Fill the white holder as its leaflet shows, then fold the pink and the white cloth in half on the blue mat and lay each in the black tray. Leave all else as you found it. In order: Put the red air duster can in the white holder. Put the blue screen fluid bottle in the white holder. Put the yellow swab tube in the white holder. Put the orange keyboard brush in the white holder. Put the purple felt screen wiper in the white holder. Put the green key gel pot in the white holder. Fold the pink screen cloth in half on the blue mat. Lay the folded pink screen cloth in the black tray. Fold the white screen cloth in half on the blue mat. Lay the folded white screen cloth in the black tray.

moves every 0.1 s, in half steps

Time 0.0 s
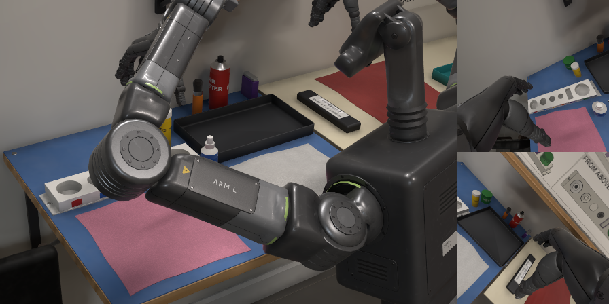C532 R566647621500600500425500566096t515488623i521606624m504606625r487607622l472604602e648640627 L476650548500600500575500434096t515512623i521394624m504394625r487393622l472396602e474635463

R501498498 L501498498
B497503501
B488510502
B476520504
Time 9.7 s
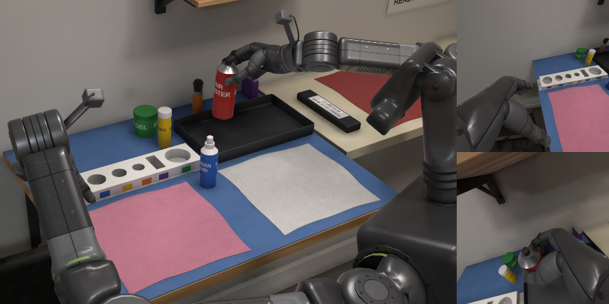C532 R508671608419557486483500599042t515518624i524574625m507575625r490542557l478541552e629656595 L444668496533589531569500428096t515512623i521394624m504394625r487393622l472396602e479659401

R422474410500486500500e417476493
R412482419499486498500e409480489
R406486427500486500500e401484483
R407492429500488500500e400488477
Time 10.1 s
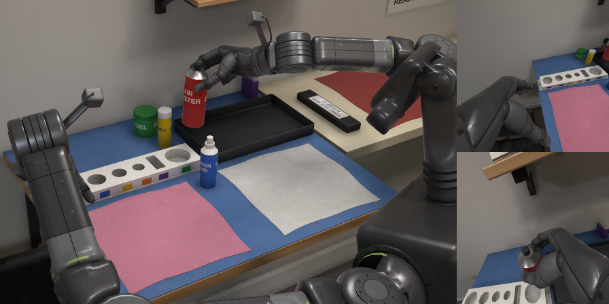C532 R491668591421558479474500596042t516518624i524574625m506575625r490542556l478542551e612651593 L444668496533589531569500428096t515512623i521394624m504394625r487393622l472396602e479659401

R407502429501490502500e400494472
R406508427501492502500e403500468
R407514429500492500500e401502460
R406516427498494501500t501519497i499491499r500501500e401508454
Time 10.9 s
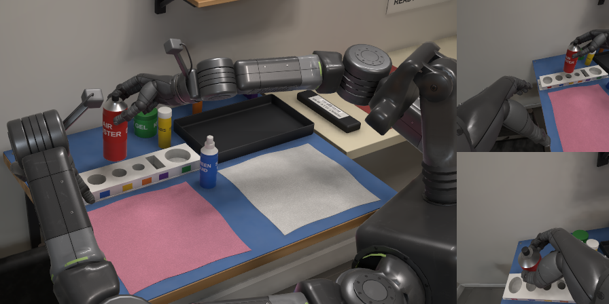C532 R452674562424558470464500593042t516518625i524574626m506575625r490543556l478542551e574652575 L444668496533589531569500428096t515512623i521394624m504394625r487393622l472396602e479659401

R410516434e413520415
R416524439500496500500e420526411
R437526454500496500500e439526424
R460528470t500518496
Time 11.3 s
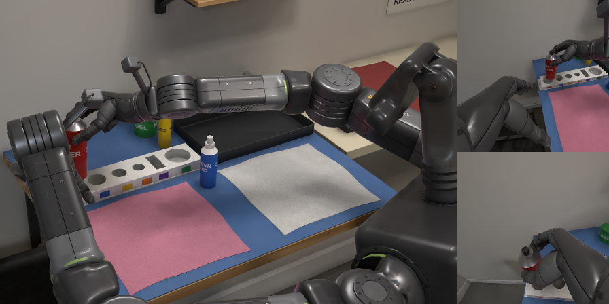C532 R435679550425558467460501592042t516518625i524574626m506575625r490543556l478542551e559657559 L444668496533589531569500428096t515512623i521394624m504394625r487393622l472396602e479659401

R485514490
hold
hold
R504496501
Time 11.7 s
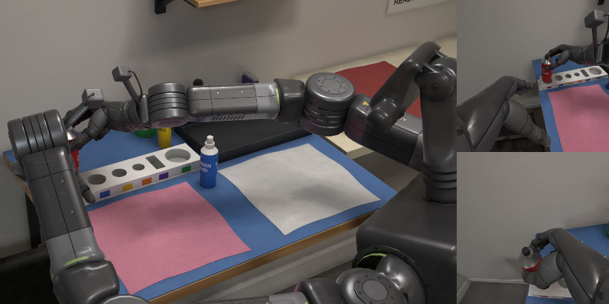C532 R433681549425558467460500592042t514518624i524574626m506575625r490543556l478542551e557658556 L444668496533589531569500428096t515512623i521394624m504394625r487393622l472396602e479659401

hold
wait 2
R507496502
hold
hold
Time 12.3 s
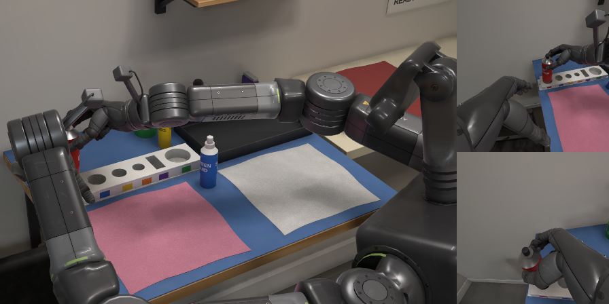C532 R433681549425558467460500592042t514518624i524574626m506575625r490543556l478542551e557658556 L444668496533589531569500428096t515512623i521394624m504394625r487393622l472396602e479659401

hold
R504502499501500498500
R501508498503500495500
R501518498503500495500t503518496m500491497
R504526499
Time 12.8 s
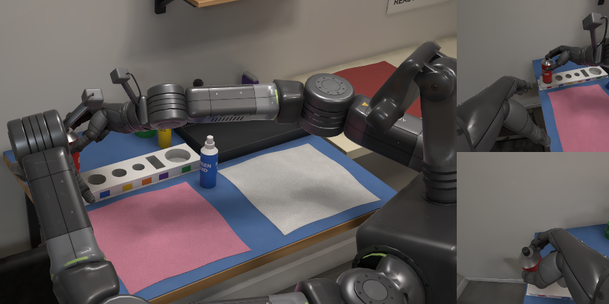C532 R433683549427560468460500592042t515518624i524574626m506575625r490543556l478542551e556659555 L444668496533589531569500428096t515512623i521394624m504394625r487393622l472396602e479659401

R504532501
R504532501
R504520499
R504506499
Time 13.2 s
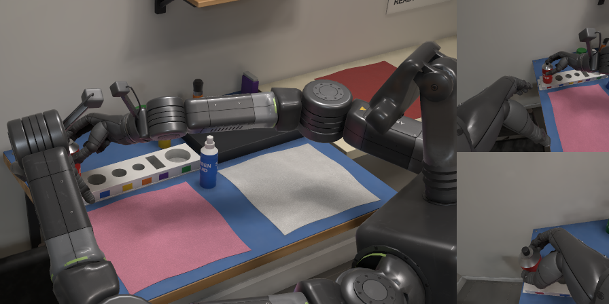C532 R433689549427560468460500592042t516518624i524574626m506575625r490543556l478542551e556662556 L444668496533589531569500428096t515512623i521394624m504394625r487393622l472396602e479659401

hold
hold
Rt501509499i500495499m500495499
R506496500t499500500i500499500m500499500
Rt500499500i500501500m500501500
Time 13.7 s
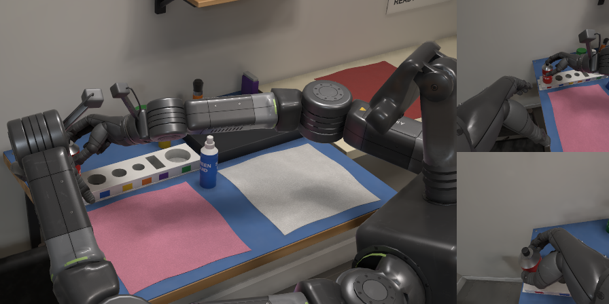C532 R433689549427560468460500592044t515516624i524574626m506576625r490543556l478542551e556662556 L444668496533589531569500428096t515512623i521394624m504394625r487393622l472396602e479659401

Rt500499500i500502500m500502500
Rt501499500i500503500m500503500
Rt501498500i500503500m500503500
Rt500493500i500509500m500508500r500498503l501498502
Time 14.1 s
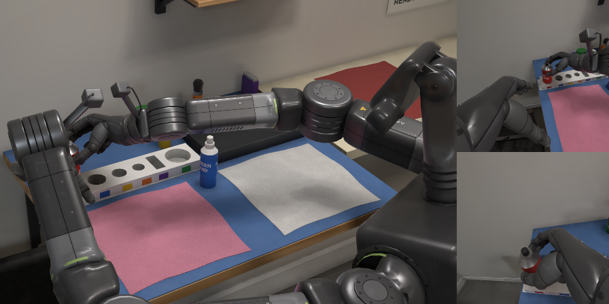C532 R433689549427560468460500592050t516514624i524578626m506579625r490543556l478542551e556662556 L444668496533589531569500428096t515512623i521394624m504394625r487393622l472396602e479659401

Rt500491500i500510500m500509500r500499503l500499502
Rr500498506l500499504
Rt500497500r500500504l500499503
R504496501r500500503l501498505
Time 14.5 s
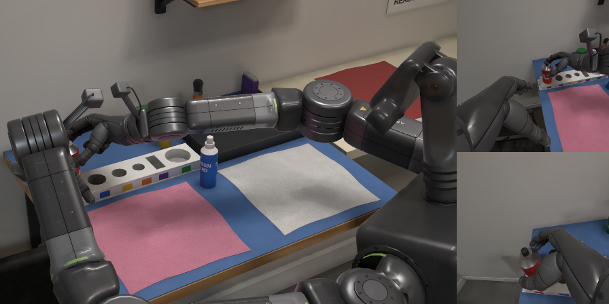C532 R433689549427560468460500592066t515506624i524587626m506587625r490541562l478540555e556662556 L444668496533589531569500428096t515512623i521394624m504394625r487393622l472396602e479659401

R516486506r500500502
R533474513r500500502l501499503
R550460521499500498500r500500502
R560454522501500496500r500500502l500500501
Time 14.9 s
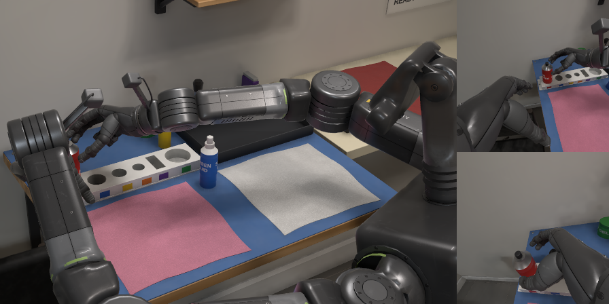C532 R439684552427561468461501592066t515506624i524587626m506587625r490541565l479539559e560660562 L444668496533589531569500428096t515512623i521394624m504394625r487393622l472396602e479659401

R576452524504500491500
R590456522508498483500r500499501
R601462525510498478500e560452549
R607470525512500476500e565448544
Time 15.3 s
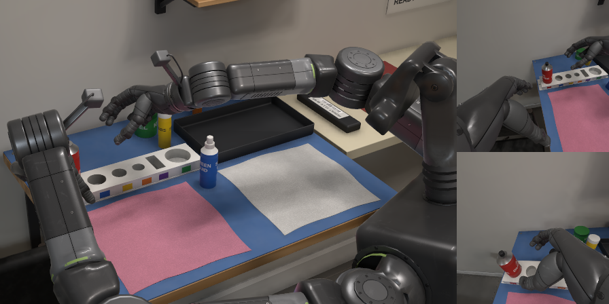C532 R457677556434570472460500592066t515506624i524587626m506587625r490540566l478539559e572652573 L444668496533589531569500428096t515512623i521394624m504394625r487393622l472396602e479659401

R612480526510500476500
R612486526508498479500
R615492529507498481500
R613494532506500484500e581486541
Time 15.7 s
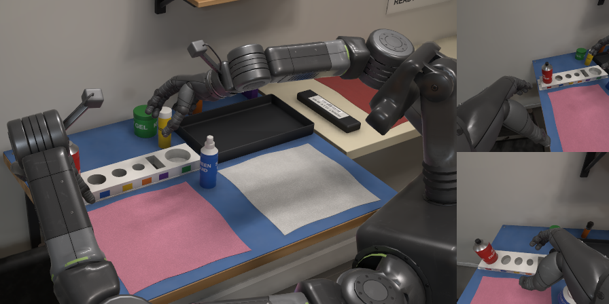C532 R479675562444579476460500592066t515506624i524587626m506587625r490540566l478539559e587646582 L444668496533589531569500428096t515512623i521394624m504394625r487393622l472396602e479659401

R613498532506500486500e583486536
R613500532505500488500e587490533
R611502532505498488500e590500532
R605504532503498489500e587504527
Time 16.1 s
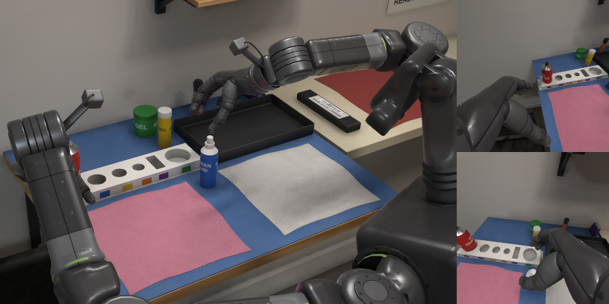C532 R501675568450584479460500592066t515506624i524587626m506587625r490540566l478539559e604644589 L444668496533589531569500428096t515512623i521394624m504394625r487393622l472396602e479659401

R586506525504500491500
R565510517502500493500
R538510510
hold
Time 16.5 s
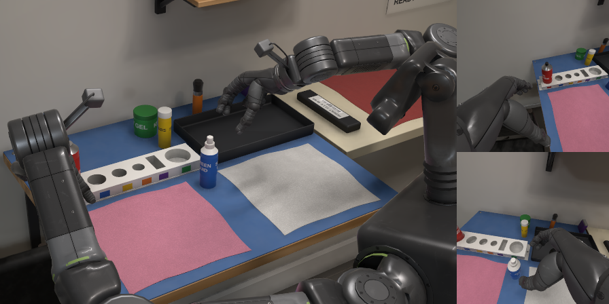C532 R512677572454586480460500592066t515506624i524587626m506587625r490540566l478539559e616645592 L444668496533589531569500428096t515512623i521394624m504394625r487393622l472396602e479659401

R504500501499500498500
hold
hold
R493516496t500504500i500498500m500496500
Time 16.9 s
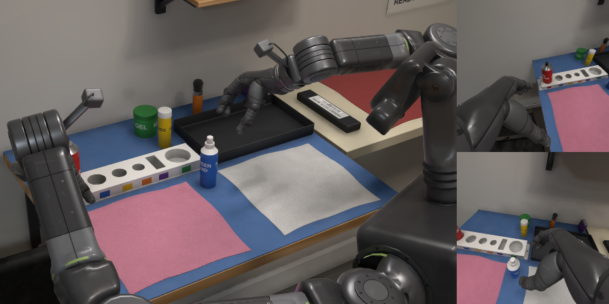C532 R512677571454587480460500592066t515506624i524587626m506587625r490540566l478539559e616645592 L444668496533589531569500428096t515512623i521394624m504394625r487393622l472396602e479659401

R483534490t500505500i500492500m500495500
R476550488t500505500i500491500m500495500
R473550487t500505500i500496500m500495500e466514497
R473552487t500504500i500497500m500495500
